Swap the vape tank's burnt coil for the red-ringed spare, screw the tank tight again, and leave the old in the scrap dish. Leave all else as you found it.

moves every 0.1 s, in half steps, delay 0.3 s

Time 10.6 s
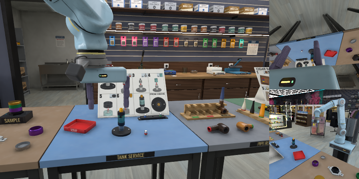C512 R475533346501600500401501484072e437449282

hold
R500494500
R500482500e500482500
R500464500e500464500
R500452500e499456499
R500450500e497458497
R500454500e499458499
R500460500e500458500
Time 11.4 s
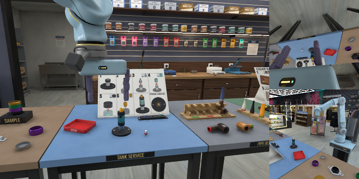C512 R475526346501600500401501484072e437443282

R500466500e501460501
R500476500e504464504
R500490500
hold
hold
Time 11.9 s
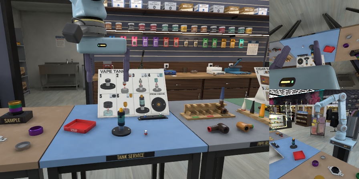C512 R475516345501600500401501484072e437432282

hold
hold
R501500524500540500500
R502500548500582503500
R506500572500598503500
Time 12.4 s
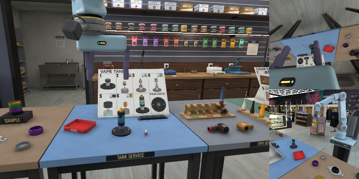C512 R475515345501600500401501484072e437431282

R512500584499598501472
R514500595499598501500
R516502605500600500500
R519502608500602500500
R523502606500604500500
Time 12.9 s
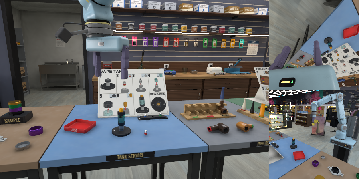C512 R478515365500600500423500564062e442436298

R524504605500606500500
R524508602499606501500
R524516596499606501500
R526524595500608500500
R523532587500608500500
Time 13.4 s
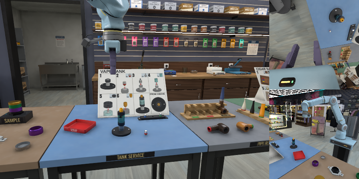C512 R484516393500600500510500599044e444451324

R520542578500606500500
R519554568500606500500
R515566555500604500500
R511574543500602500500
R508580528500598500500
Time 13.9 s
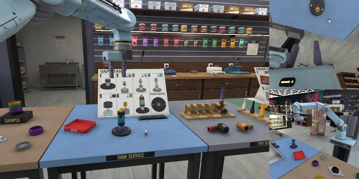C512 R489525416500600499590501544044e448476346

R503584517500598500500
R499582504501602499500
R496570499501594499500
R497546494500570500500
R499524493500548500500
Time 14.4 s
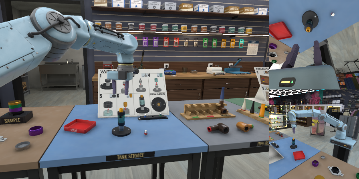C512 R490547423500600500588500453044e446492355

R497512494500538500500
R494510497500534500500
R497514497500534500500
R496514496500532500500e474518511
R499510496500520500500e473524512
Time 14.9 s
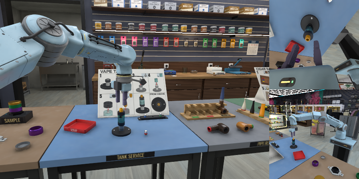C512 R489555422500600500556500417044e442494356

Re483518508
hold
R500500500
hold
hold
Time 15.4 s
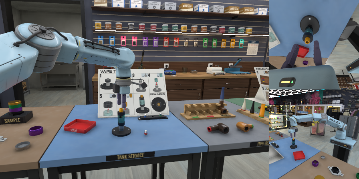C512 R488557421500600500542500409044e437498358

hold
R497506503
R494514506e491516506
R496526504e489524508
R499534501e487526507
R501534499e493518504
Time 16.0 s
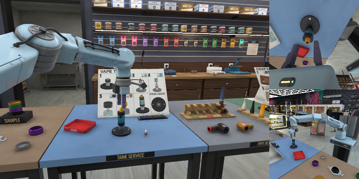C512 R488558422500600500543500410044e436499359

R500528500
R499518501
R499510501500500500493
R499504501
R500502503500500500486
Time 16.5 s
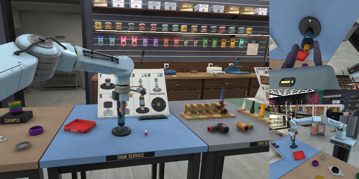C512 R487566422500600500543500410044e435504361

hold
hold
hold
R499500501500500500494
hold
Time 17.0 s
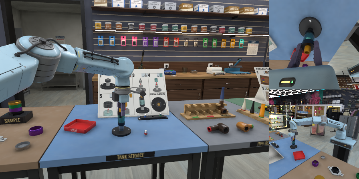C512 R487566423500600500543500410032e435505361

hold
R506500506501452499500
R510500510501404499500
R510500513501384499500
R507500516501384499500
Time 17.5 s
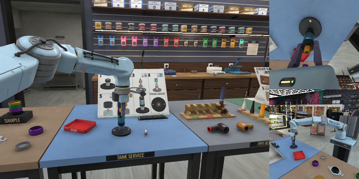C512 R487566423500600500554500416031e436504361

R504500516501388501500
R500500517501390501500
R497500517503390500500
R494500517501390501500
R490500515501390501500
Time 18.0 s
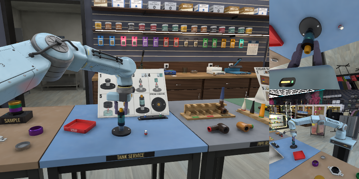C512 R489566426501600499600499507031e445504359

R489500514501390501500
R486500511501392501500
R484500510501392501500
R483500505501390501500
R483500503503390503500
